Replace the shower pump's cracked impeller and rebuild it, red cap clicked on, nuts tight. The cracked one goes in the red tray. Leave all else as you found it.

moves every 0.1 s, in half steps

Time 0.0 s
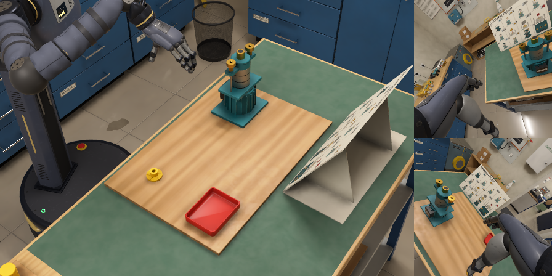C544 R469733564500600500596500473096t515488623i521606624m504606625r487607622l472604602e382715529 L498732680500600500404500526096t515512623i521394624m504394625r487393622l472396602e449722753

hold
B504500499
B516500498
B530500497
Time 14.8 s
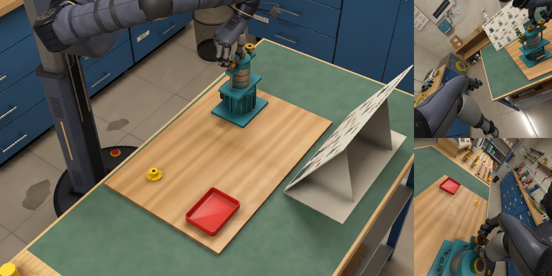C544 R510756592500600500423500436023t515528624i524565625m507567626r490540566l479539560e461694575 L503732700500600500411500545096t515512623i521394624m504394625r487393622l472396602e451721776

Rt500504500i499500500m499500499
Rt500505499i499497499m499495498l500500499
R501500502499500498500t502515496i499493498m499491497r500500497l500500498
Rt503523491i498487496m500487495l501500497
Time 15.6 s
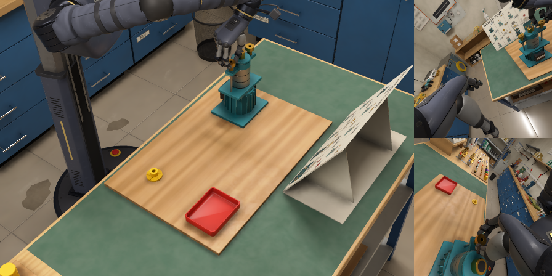C544 R510756592500600500421500439018t515531624i525563625m506564625r490540561l479540555e461695575 L503732700500600500411500545096t515512623i521394624m504394625r487393622l472396602e451721776

Rm499487495r500500497l500500498
R500500500500470500500t502521492i497488496m499488495l500500498
R500500500500426500500t502519494i497489497m500489496r500501497l500501498e483464489
R500500500502400499500t501518494i498490497m500490496l500501498
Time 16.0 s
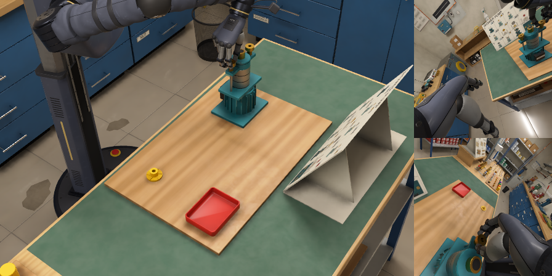C544 R510756592500600500448500415019t515530624i524563626m506564625r490540558l478540553e459691574 L503732700500600500411500545096t515512623i521394624m504394625r487393622l472396602e451721776

R500500500502392499500t501517495
R500500500500390500500t501517495i498490497m500491497r500501499l500501499e462458452
R502500499500390500500t501516495i498491497l500501499
R502500499500390500500r500502499e454474432 L500500500
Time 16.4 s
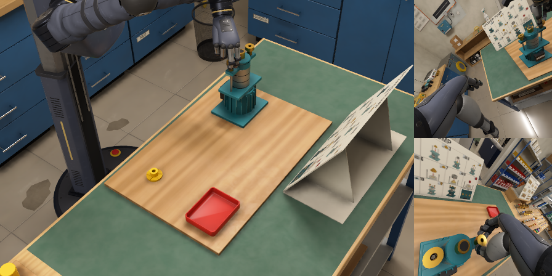C544 R510756593500600500528500404019t515529624i524562625m506564625r490541556l478541551e452683564 L503732700500600500411500545096t515512623i521394624m504394625r487393622l472396602e450721776

R500500500500392500500i498492497m501492497
R500500500500392500500e446500416
R502500499502390499500
R502500499502392499500e444526412
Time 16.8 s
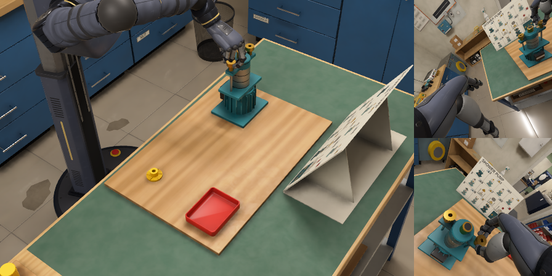C544 R510756593500600500590500456019t515529624i523562625m506564625r490542556l478542551e440683546 L503732700500600500411500545096t515512623i521394624m504394625r487393622l472396602e451721776

R500500500500394500500
R502500499500402500500e456538435
R502500499502414499500
R502500499503422501500t499516495i499493498m500493497r499501500
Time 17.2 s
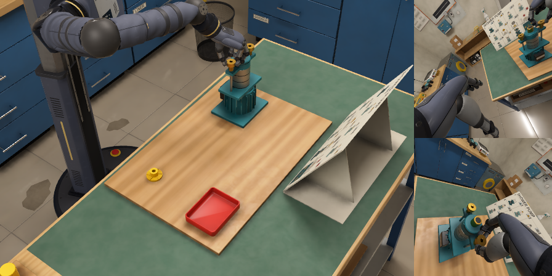C544 R510755592500600499597500525019t516529624i523563625m507564625r490543556l478542551e431690531 L503732700500600500411500545096t515512623i521394624m504394625r487393622l472396602e451721776

R502500499503440501500t500508498i500497499m500497499
R502500499502462499500t500499500i499500500m500500501r500499500
R503500501500498500500t500498500i500502500m500502500r501499500e501496502
R503500501501542502500t499498500i500503500m500503500e506466520
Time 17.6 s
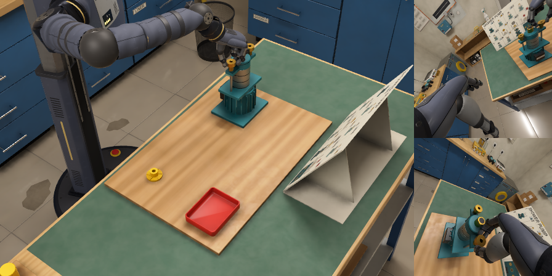C544 R510755592500600500592500540024t516526624i524565625m506565626r490542556l478542551e430695528 L503732700500600500411500545096t515512623i521394624m504394625r487393622l472396602e451721776

R500502500501570502500t499498500i500503500m500504500e512470523
R498502501500584500500m500503500e531500525
R500500500498598501500t500499500
R502500499498606501500i500501500r500499502l500499501
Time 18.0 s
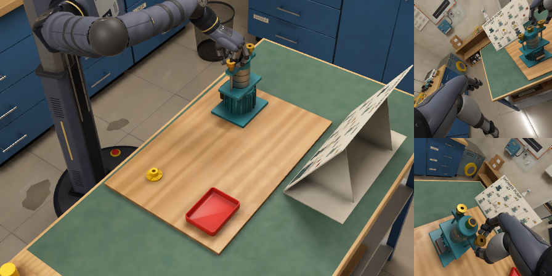C544 R510755592500600501597501475028t515525624i524567625m506568626r491542556l478542551e435691534 L503732700500600500411500545096t515512623i521394624m504394625r487393622l472396602e450721776

R501500502498610501500i500501500r499499502l501497503
R499500503498610501500i500501500r499499506l501498505e563478587
R499500503498610501500r500499504l500499503e559482593
R500500500498612501500l500500502e553490594
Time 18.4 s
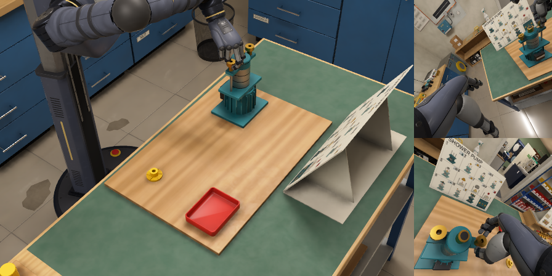C544 R511755593501600501547501412029t515524624i524568625m506569626r490540561l478539555e448686551 L503732701500600500411500545096t515512623i521394624m504394625r487393622l472396602e450721776

R499502498498612501500r500500502l500500502
R497500499499612503500e545520574
R498500501499610503500r500500502
R498502501499610503500r500500502l501500502e533520564
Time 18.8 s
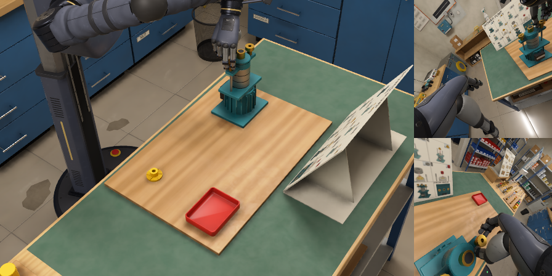C544 R510756592500600500465500406029t515524624i524568625m506569626r490540564l478539557e457690567 L503732700500600500411500545096t515512623i521394624m504394625r487393622l472396602e451721776

R498502501499610503500t500501500i500499500m500498500r500500503l501500503e526522556
R500500500500586500500t500505500i500495500m500494500e518520536
R500500500500550500500l500500501
R499500498500494500500t500505500i500496500m500499499
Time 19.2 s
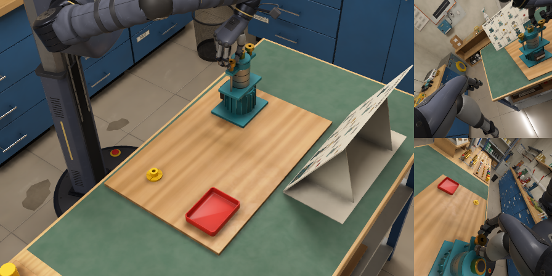C544 R510756592500600500423500436022t515528624i524565626m507566626r490541566l479539560e461694575 L503732700500600500411500545096t515512623i521394624m504394625r487393622l472396602e450721776

R500500500500434500500t500502500i500499500m500497499
R500498500500400500500t501508498i499497499m500494498r500500498l500500498e474456475
R498498501500390500500t500514496i499494498m499491497r500500497l501500497
R498500501500390500500t500516494i499492497m499490496
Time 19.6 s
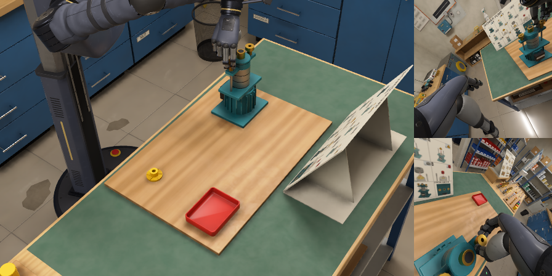C544 R511756593500600500487500401020t517530624i523564625m506565626r490540564l479539558e456686570 L503732701500600500411500545096t515512623i521394624m504394625r487393622l472396602e450721776

R500498500500390500500t499517495i499491498r500500497l501501497e458466440
R499498498500390500500i499492498m500490497r500500497
R499498498500390500500l500500498e449484423
R499498498502390499500r500500497l500500498
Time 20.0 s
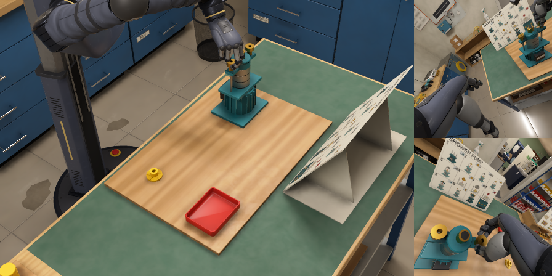C544 R511756593500600499565500424019t516529624i524562625m506564626r490540561l479539555e447681556 L503732701500600500411500545096t515512623i521394624m504394625r487393622l472396602e450721776

R499500498502392499500e443512410
R499500498502394499500r500501497l500501498
R501500497500394500500e445534418
R501500497500402500500
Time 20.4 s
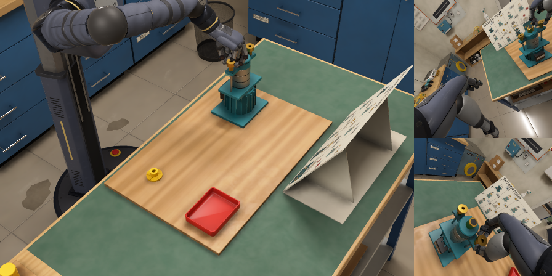C544 R510755593500600499600500494019t516529624i524562625m506564626r491541558l479540553e435686537 L503732700500600500411500545096t515512623i521394624m504394625r487393622l472396602e450721776

R501500497502414499500t499517495i499494498r499501498l500501499
R503500496503422501500t499516495m500492497
R503500496503440501500t499508498i500497499m500496498r500500499
R503500496503462501500t501500500i500501500m500501500r501499501l500499501e495522487
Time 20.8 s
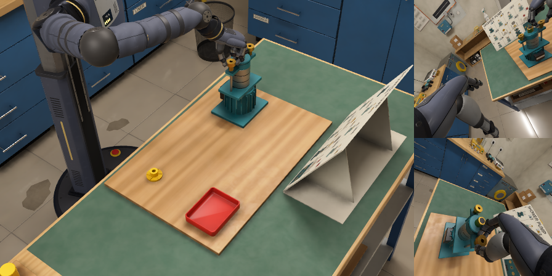C544 R510755593500600499589500545020t516528624i524563625m506564626r490542556l478541552e430695529 L503732700500600500411500545096t515512623i521394624m504394625r487393622l472396602e450721776

R504500498503500501500t500499500i500502500m500502500
R504500498502544499500t500498500i500503500m500503500r500500501
R502500499500570500500t499497500i500504500m500504500e513476520
R500500500501584502500e530498523
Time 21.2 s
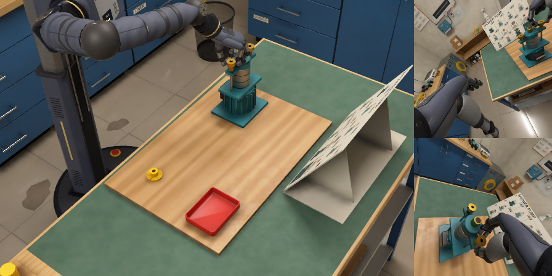C544 R510755592500600500599500512027t516525625i524567625m506568626r491541558l478540553e431691531 L503732700500600500411500545096t515512623i521394624m504394625r487393622l472396602e451721776

R502502499501598502500m500503500r500500502l501500502
R502502499498606501500t499500500i500501500m500501500r500498503l500500503
R501500502498610501500i500501500r500499506l500500503
R501498502498610501500l500500503
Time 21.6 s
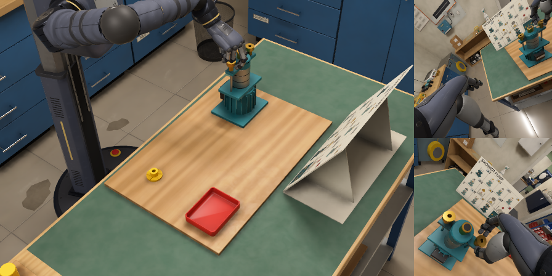C544 R510755592500600501579500438029t516524625i524568625m506569626r491540563l478540556e441688542 L503732700500600500411500545096t515512623i521394624m504394625r487393622l472396602e450721776

R500500500498610501500m500499499e557482594
R500502500498612501500r500500502l500500502e551486595
R498500501499612503500
R498502501499612503500
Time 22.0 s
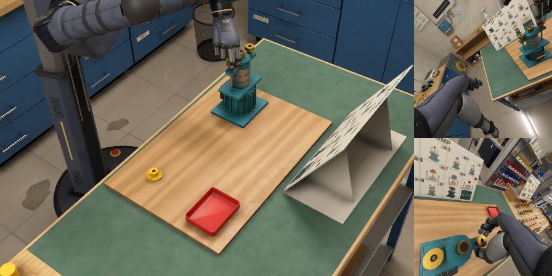C544 R511755592501600500507500400029t515525625i524568625m506568625r491540565l478540558e453687560 L503732701500600500411500545096t515512623i521394624m504394625r487393622l472396602e451721776

R498502501499612503500r499500501l501499502e541528567
R498502501501610502500e531516565
R498500501501608502500t500502499e525520553
R498498501500586500500t500506499i500495500m500496500
